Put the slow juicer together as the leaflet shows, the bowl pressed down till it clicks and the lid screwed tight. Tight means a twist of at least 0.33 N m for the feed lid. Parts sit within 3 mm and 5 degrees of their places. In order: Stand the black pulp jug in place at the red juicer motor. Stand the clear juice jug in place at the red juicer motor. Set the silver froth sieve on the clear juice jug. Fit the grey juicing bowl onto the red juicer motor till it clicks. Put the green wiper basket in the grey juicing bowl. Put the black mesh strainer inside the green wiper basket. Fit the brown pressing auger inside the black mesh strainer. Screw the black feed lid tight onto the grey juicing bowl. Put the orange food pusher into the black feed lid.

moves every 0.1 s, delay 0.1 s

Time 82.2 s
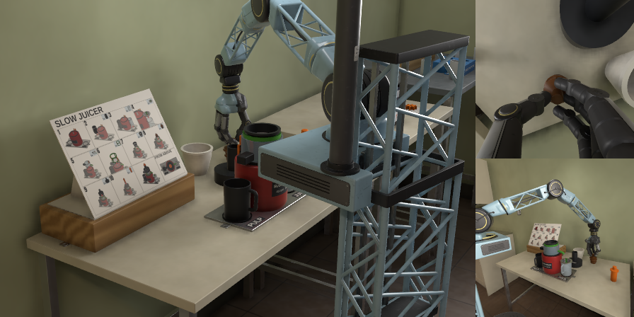C520 R497714886506600502409506460020t500483675i530507677m500526678r470507677e528578797

R500496499m500489498
R501490496m500488497
R502481490m500487497
R504472483500499501500t500507497
R506463475
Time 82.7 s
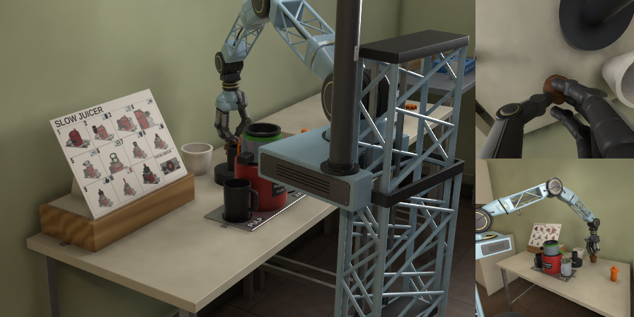C520 R497710884506600502409506460019t500486674i530502675m500528679r470503675e528573795

R508456469499499501500
R509453463m500486496
R510453458498498501500
R511454455498498501500
R512455454498499501500
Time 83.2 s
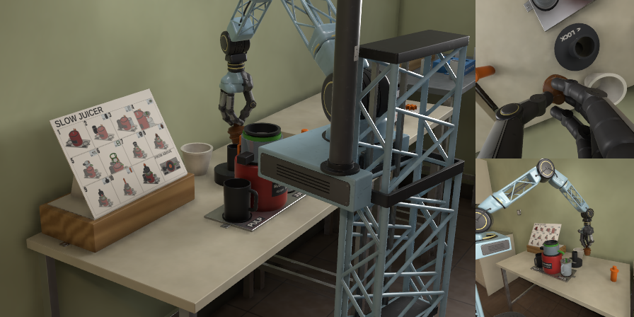C520 R502685864503600502410504457019t500486674i530502675m500528679r470502675e537541778

R512457453498499501500
R512458452498498501500
R512460450498498501500
R512461449498498501500e516463455
R512462449498498501500
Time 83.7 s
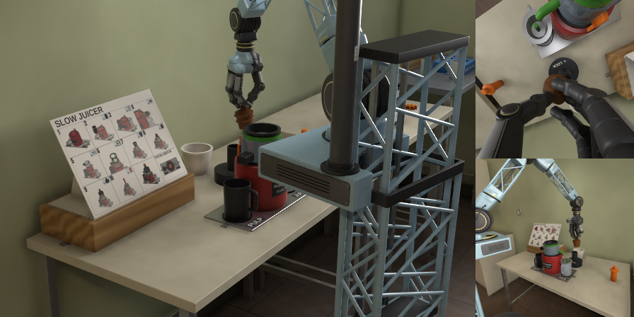C520 R508665841501600502411501455019t500486674i530502675m500527679r470502675e545522760

R512463449498499501500
R513468448497499501500
R514474446497498501500
R513482445498498501500
R513489446498498502500
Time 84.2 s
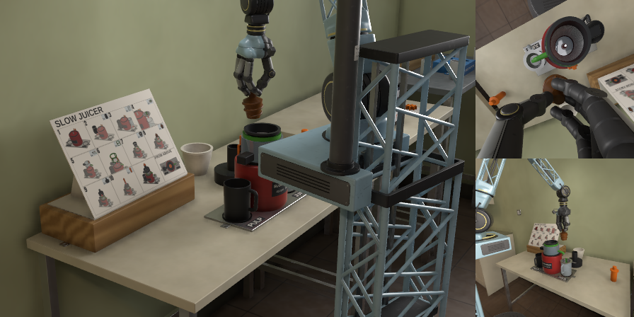C520 R516647810498600500413498451019t500486674i530502675m500527679r470502675e558503728

R511496454
R509500465498499501500t500506498m500486495
R506501477
R504501486
R501501494
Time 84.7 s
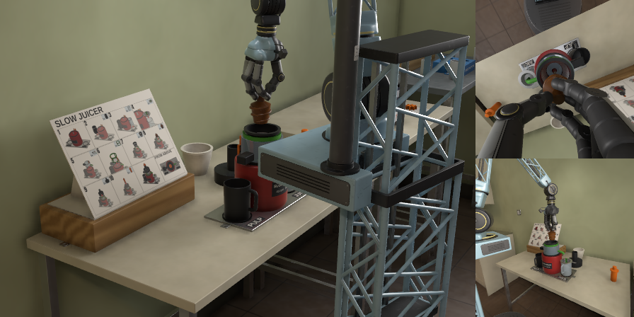C520 R521645790496600498414495450019t500485674i530502675m500527678r470502675e564499715

hold
R500500500
hold
hold
hold
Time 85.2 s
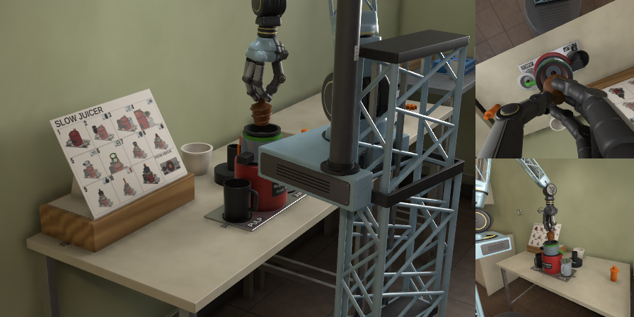C520 R521646789496600498414495450019t500485674i530502675m500527678r470502675e564499715

R500501500
R500503500
R501507500
R501511500
R501513500
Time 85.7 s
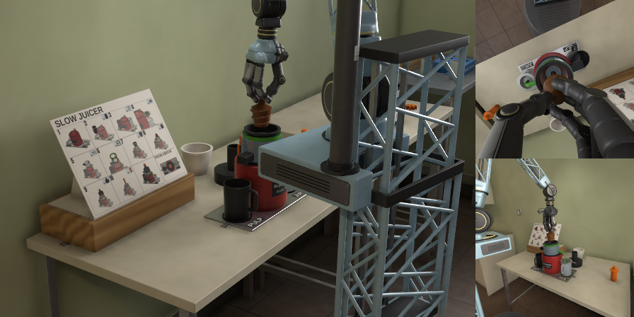C520 R521648789496600498414495450019t500485674i530502675m500527678r470502675e563499718

R501513500
R501514500
R502515500
R501517500
R501519499
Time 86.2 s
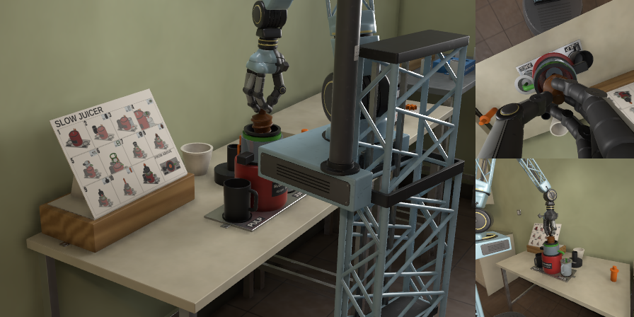C520 R522657789496600497414495450019t500485674i530502675m500527678r470502675e560501724

R500516500
R500512500
R500508500
R500506500
R500506500
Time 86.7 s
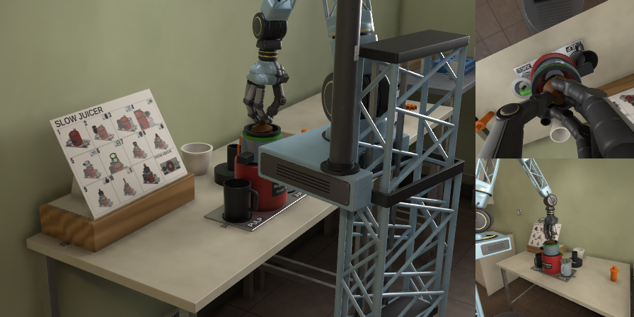C520 R522664789496600497414495450019t500485674i530502675m500527678r470502675e558503729

R500506500
R500504500
R500502500
hold
hold
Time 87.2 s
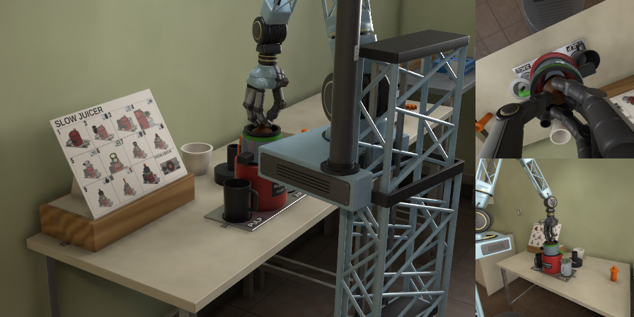C520 R522667789496600498414495450019t500485674i530502675m500527678r470502675e557504731

R500499500500500501500t500507498i500499500m500485495r500499500
hold
hold
R500504499
R500508499
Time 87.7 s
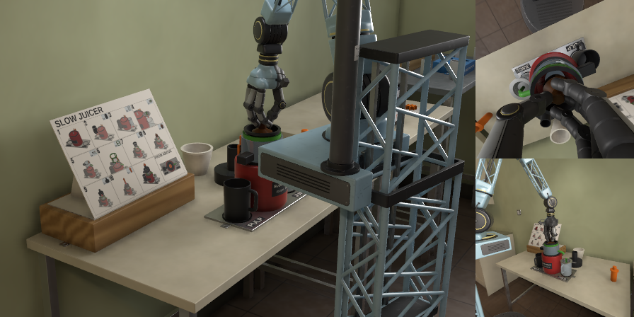C520 R522667789495600498414495450019t500485675i530501675m500527678r470502675e557504731

R500512500
R500513500501500500500
R500511500
R500506500
hold
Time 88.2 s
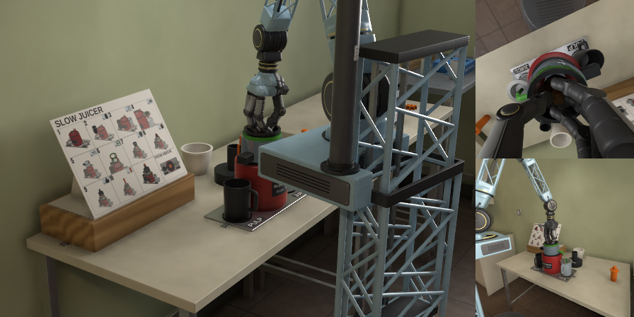C520 R522673789495600499414495450019t500485675i530501675m500527678r470502675e555506736

hold
Rt500505498m500488496
Rt500502499m500496499
Rt500499500m500501500
Ri500501500r500501500
Rt500499500i500502500r500502500
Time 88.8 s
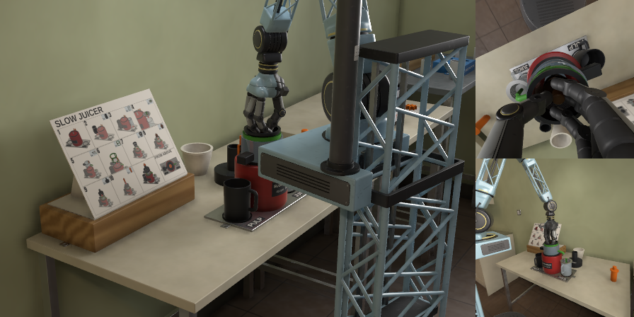C520 R522673789495600499414495450021t500484675i530501675m500529679r470502675e555506736

Rt500499500m500500499
Rt500498500i500502500r500502500
hold
R500499500t500499500
R500495500t500501500
R500491500t500501500
R500484500
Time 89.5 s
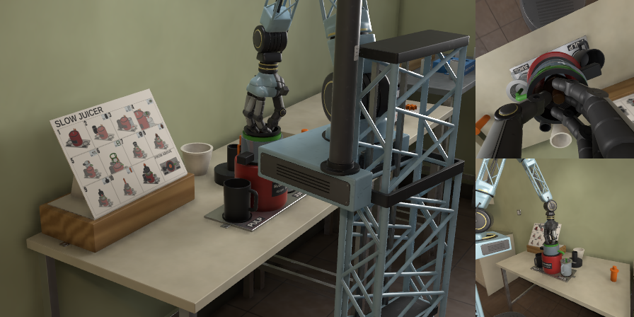C520 R522672789495600499414495450024t500482675i530504675m500529678r470504675e556506734

R499478502t500499500i500502500m500501500r500502500
R497476508t500494501i500511502m500505501r500511502
R493478516500501499500t500490501i500519503m500508501r500519503
R488484526t500487501i500522503m500511500r500521503
R484493533t500486500i500520501m500511499r500519501
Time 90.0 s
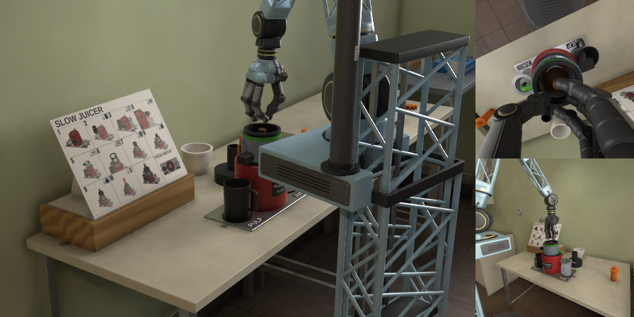C520 R520660794496600499413496450035t500477676i530516677m500535679r470517677e557504730

R480505541500500499500t500487500i500516501m500512500r500516501
R478514547500501498500t500487500i500514500m500512500r500514500
R478523547t500487500i500513500m500512500r500513500
R479530544501500499500t500489500i500510500m500509500r500511500
R481536541m500505500e474531540
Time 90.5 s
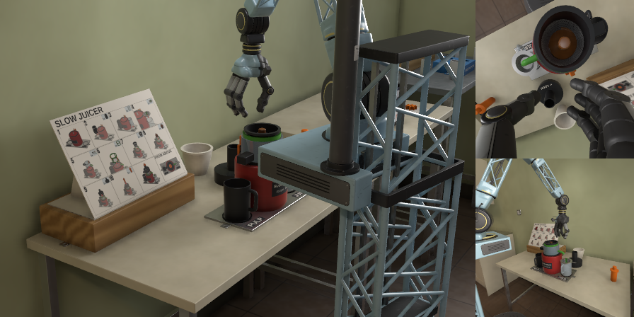C520 R509667817498600498413498451070t500458676i530540678m500552678r470540678e547515751

R482541538502501499500i500503500m500501500e474533539
R484543534m500499500r500501500e477535537
R486542531m500498500
R489536526m500497500
R491529520501500500500m500496500
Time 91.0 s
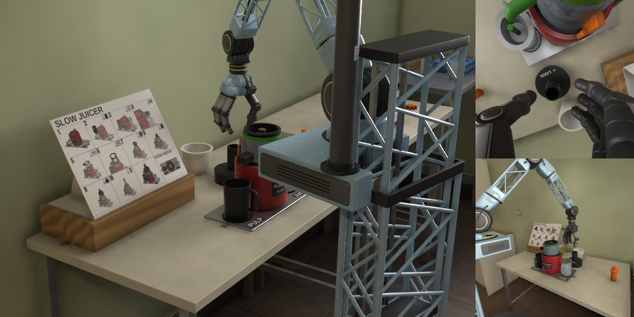C520 R500688836500600499412499452077t500453676i530544678m500554678r470545678e535534770

R494519513
R496512508m500497500
R498505504m500497500
R500501501501500500500m500497500
Rm500496500
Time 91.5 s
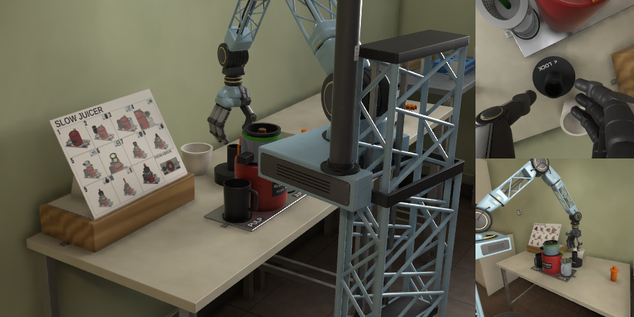C520 R497696842500600499412500452074t500453676i530544678m500550678r470545678e533540775

hold
R500500500m500497500
hold
R501502500
R503507499
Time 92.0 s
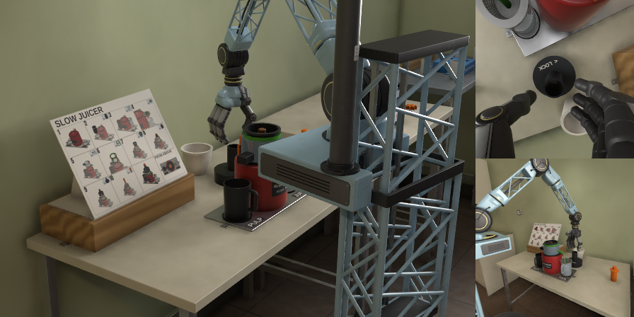C520 R497696842500600500412500452069t500453676i530544678m500546678r470545678e532540775

R505514499
R505521499
R504527500
R502530500
R500529500
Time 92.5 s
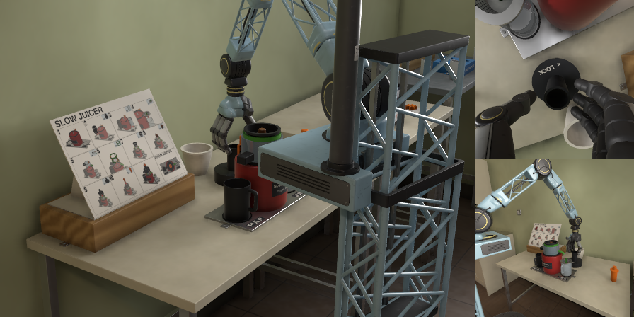C520 R500707841500600499412500452069t500453676i530545678m500545678r470545678e532545779

R500528499
R500524499501500501500t500504500i500497500m500496500r500497500
R500516500t500507500i500493500m500493500r500493500
R501509500t500510500i500490500m500490500r500490500
Rt500512500i500488500m500489500r500488500
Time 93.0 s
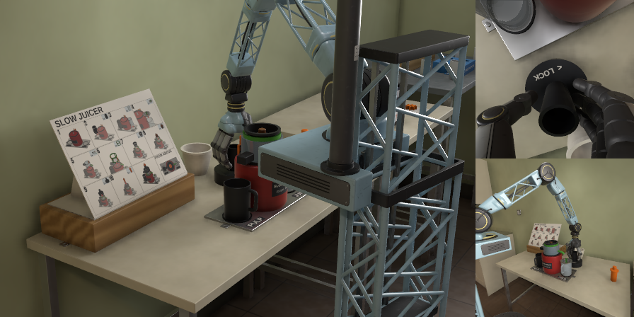C520 R499719841500600500412500452061t500457676i530541678m500541678r470541678e530553784

Rt500512500i500488500m500499500r500488500
Rt500512500i500488500r500488500
Rt500501500i500501500m500498500r500501500
Rt500510497i500498499m500488498r500497499
Rt500520492i500492497m500479496r500492497
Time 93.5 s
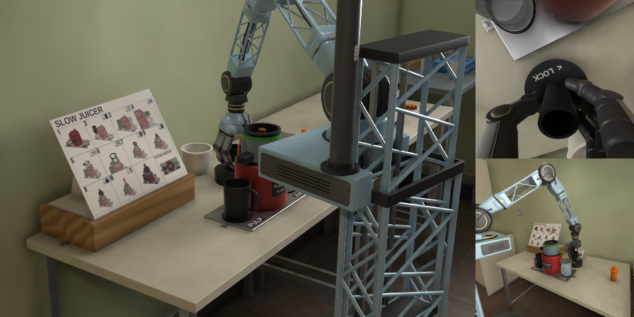C520 R500719841500600500412500452047t500468676i530529678m500538679r470529678e530554785

Rt500531487i500485495m500477494r500485495
Rt500529488i500488496m500476494
Rt500530487i500491497m500470492r500488496
Rt500529488m500469492
R500498500i500493498
R500493500
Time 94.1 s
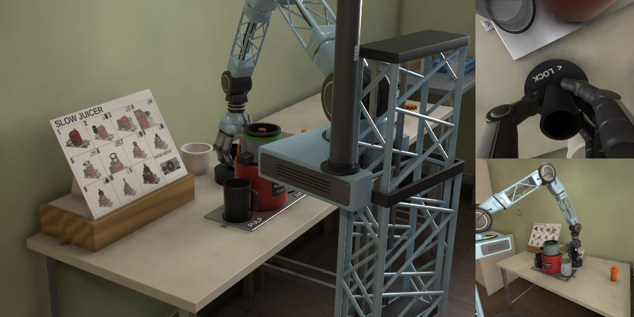C520 R500719841499600500412499452044t500471675i530519675m500538679r470522676e530553785

R500485500
R500476500
R500467500e502479485
R500459500
R499453499
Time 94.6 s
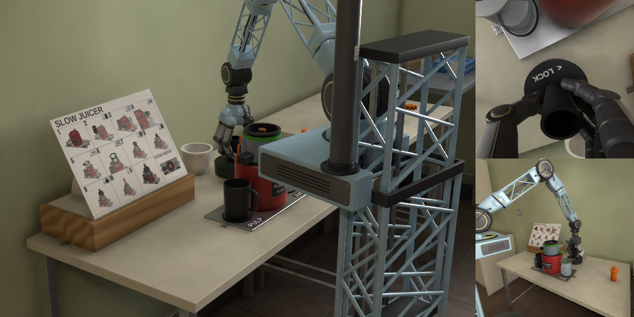C520 R500707841499600500412500452044t500472675i530519675m500538679r470521676e532544778

R501450498
R502448495
R504447491
R506446486
R508445480499500500500
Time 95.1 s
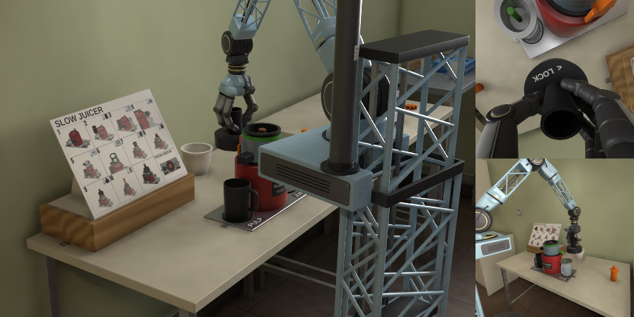C520 R501680838499600501412500452044t500472675i530519675m500538679r470521676e540526764

R509446475
R511449471
R513457466499500500500
R516466460498500501500
R518477455
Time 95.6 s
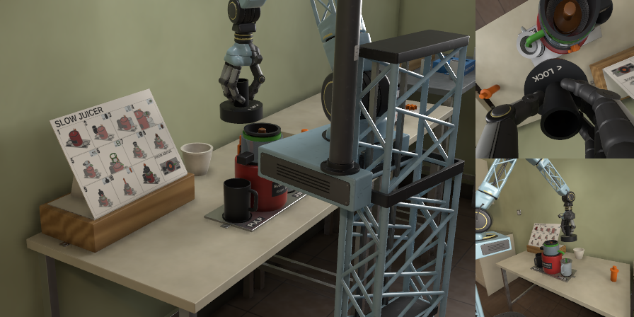C520 R506655825499600501412499452044t500472675i530519675m500538679r470521676e548512746

R520488452
R518497454498500500500
R516501460498500501500
R512502470
R508502481
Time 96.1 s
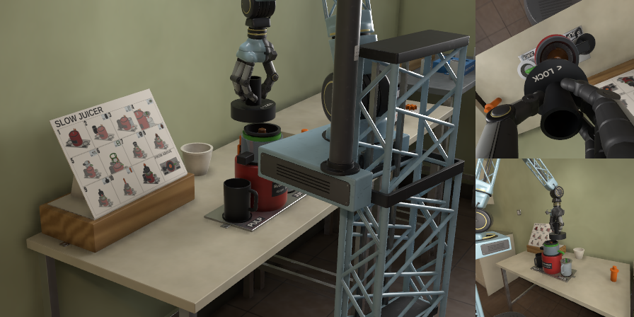C520 R515649801497600499412497452044t500472675i530519675m500538679r470521676e558502727

R503501490
hold
hold
R500500500
hold
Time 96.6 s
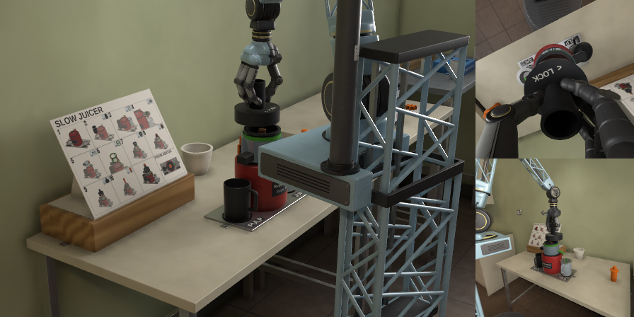C520 R518650796497600498412496452044t500472675i530519675m500538679r470521676e560501723

R501500499
R502500497
R504502493
R506504489
R507507488t500528489m500468491r500490497
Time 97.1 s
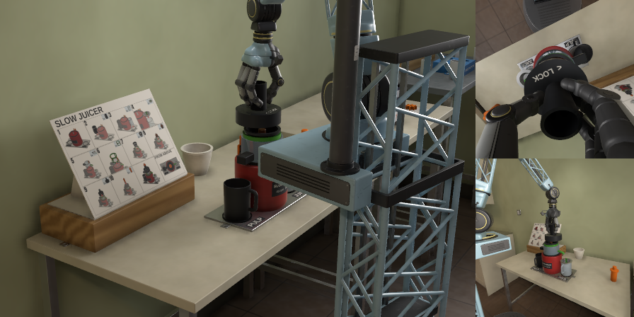C520 R519651793497600498412496452044t500472675i530519675m500538679r470521676e560501722

R507510489
R505514492
R503518495
R501519497
R500516499
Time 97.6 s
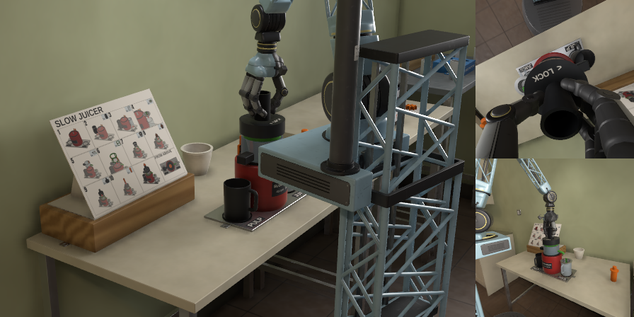C520 R521660789497600498412496452044t500471675i530519675m500538679r470521676e559502725

R500510500
R500505500
hold
R500500500
hold
hold
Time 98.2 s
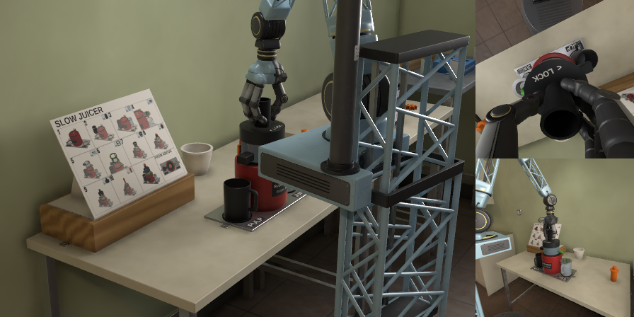C520 R522663789497600498412496452044t500471675i530519675m500538679r470521676e558503728

R500500500500507500500
R500500499500515500500
R501500499500524500500
R501500498500531500500
R500500498500537500500
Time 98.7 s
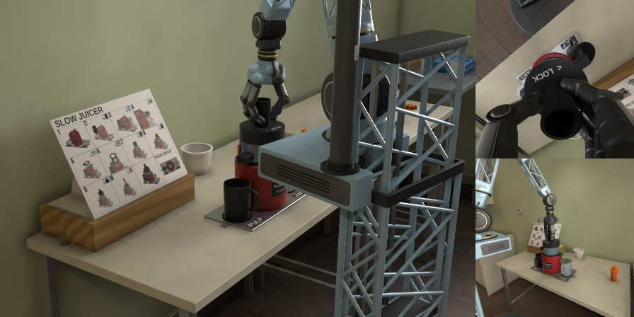C520 R522663789496600499401496483044t500471675i530519675m500538679r470521676e557502726

R500500498500540500500
R500500498500541500500
R500500498500541500500
R499500498500538499500
R499500498500533499500
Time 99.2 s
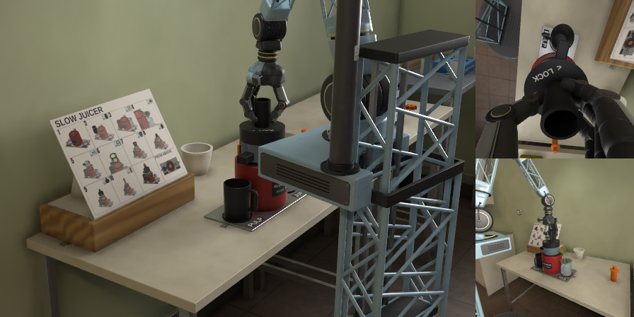C520 R521663787497600502416496555044t500471675i530519675m500538679r470521676e553502723

R500500499500528500500e491500494
R500500499500523500500
R500500499500517500500
R500500499500513500500
R500500499500511500500
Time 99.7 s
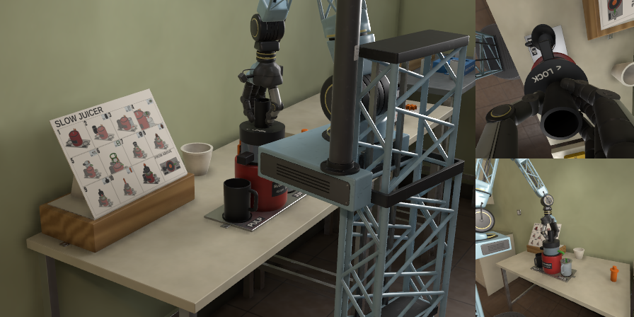C520 R521663787497600503442496581043t500472675i530519675m500538679r470521676e550502721

R500500499500509500500
R500500500500506500500
R500500500499504500500
R501500500499504500500
R501500500500504500500
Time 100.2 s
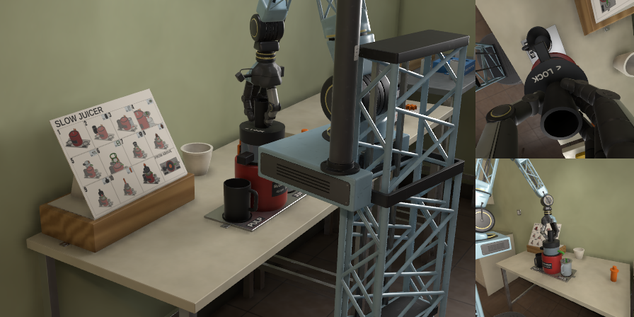C520 R521663787498600503452496588043t500472675i530519675m500538679r470521676e550502720

R500500499500504500500
R500500500500504500500
R500500500500504500500
R500500499500504500500
R500500500500504500500t500527490m500468490
